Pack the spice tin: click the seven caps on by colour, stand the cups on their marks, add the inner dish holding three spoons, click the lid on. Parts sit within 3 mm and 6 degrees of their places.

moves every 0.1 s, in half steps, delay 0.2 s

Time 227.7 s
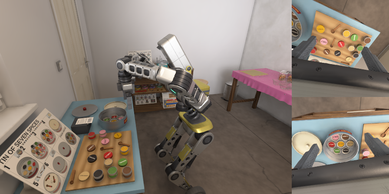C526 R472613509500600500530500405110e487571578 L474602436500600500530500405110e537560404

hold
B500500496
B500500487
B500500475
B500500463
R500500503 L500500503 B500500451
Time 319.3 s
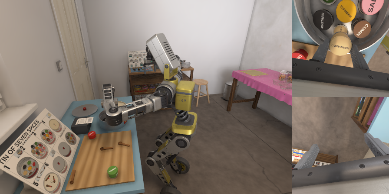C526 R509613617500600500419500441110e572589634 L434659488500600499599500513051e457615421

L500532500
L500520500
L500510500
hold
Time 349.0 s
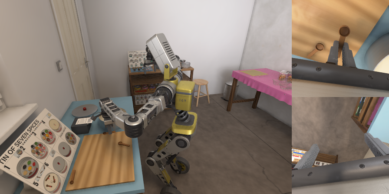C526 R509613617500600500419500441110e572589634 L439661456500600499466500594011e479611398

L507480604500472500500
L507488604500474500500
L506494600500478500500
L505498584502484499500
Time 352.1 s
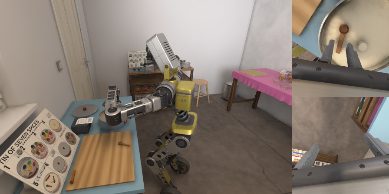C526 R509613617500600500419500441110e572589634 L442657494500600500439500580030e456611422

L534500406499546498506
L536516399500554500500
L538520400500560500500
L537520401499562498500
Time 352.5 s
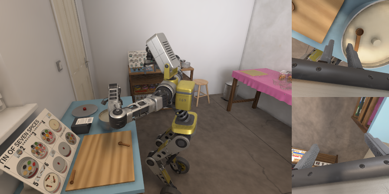C526 R509613617500600500419500441110e572589634 L448652478500600500460500591036e466610409

L534520401499560498500
L536520399500556500500e620492444
L535520402500550500500
L530518417500538500500
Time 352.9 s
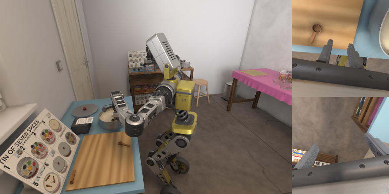C526 R509613617500600500419500441110e572589634 L457657453501600500509500600036e496608390

L523514437500526500500
L513506466
hold
hold
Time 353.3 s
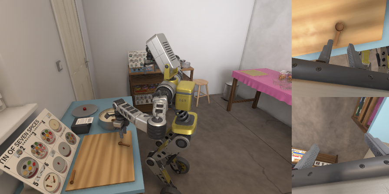C526 R509613617500600500419500441110e572589634 L463660437500600501534499594036e514606386

hold
L500522500497502500500
L500546500
L499562498
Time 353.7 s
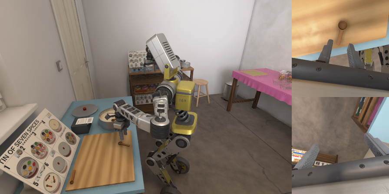C526 R509613617500600500419500441110e572589634 L463660437500600501534499594036e514606386

L500566497
L502550499
L500528500
L500512500
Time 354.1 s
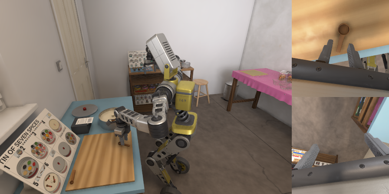C526 R509613617500600500419500441110e572589634 L463673436501600499535500594036e512605386

hold
hold
L500498500500500500464
hold
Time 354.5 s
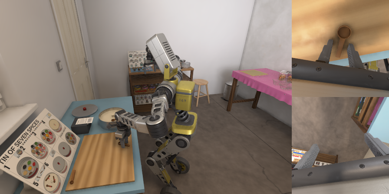C526 R509613617500600500419500441110e572589634 L463677436500600499535500594036e511604386

hold
hold
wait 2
L496480508500510500500
L493458519500524500500
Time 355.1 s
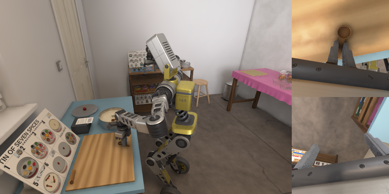C526 R509613617500600500419500441110e572589634 L463677436500600499535500594011e511604386

L487448537500542500500
L483448551500556500500
L482456557499564498500
L482464557500564497500
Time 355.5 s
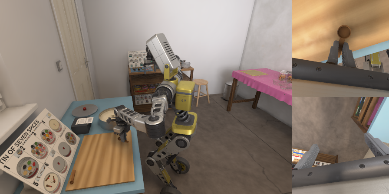C526 R509613617500600500419500441110e572589634 L461668442500600499556501583011e504606387

L483472554502562499500
L483478554502562499500
L483482551500564500500
L483486551500564500500
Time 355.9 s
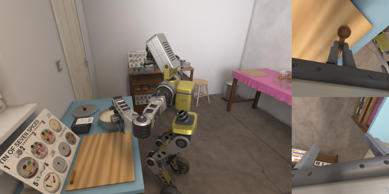C526 R509613617500600500419500441110e572589634 L457660454501600499588500547011e489609392

L483490551503562500500
L484492550502562499500e446500535
L484494550500564500500e446496538
L483494548501564502500
